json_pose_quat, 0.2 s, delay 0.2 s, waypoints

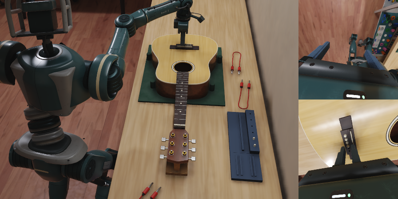R 558 -408 128, 0 0 -100, -98 -17 0, 18. L 307 281 344, 0 0 -100, 0 -100 0, 110. Base. Camera -1027 -720 1119, 73 23 -65, 28 -96 -2
{"right": {"position": [0.558, -0.408, 0.128], "rotation": [0.000, 0.766, -0.642, -0.001], "gripper": 0.018}, "left": {"position": [0.307, 0.281, 0.344], "rotation": [0.000, 1.000, 0.000, 0.000], "gripper": 0.110}, "base": [0.000, 0.000, 0.000]}

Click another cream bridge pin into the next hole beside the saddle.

{"right": {"position": [0.558, -0.408, 0.134], "rotation": [0.003, 0.768, -0.640, -0.001], "gripper": 0.015}, "left": {"position": [0.308, 0.281, 0.344]}}
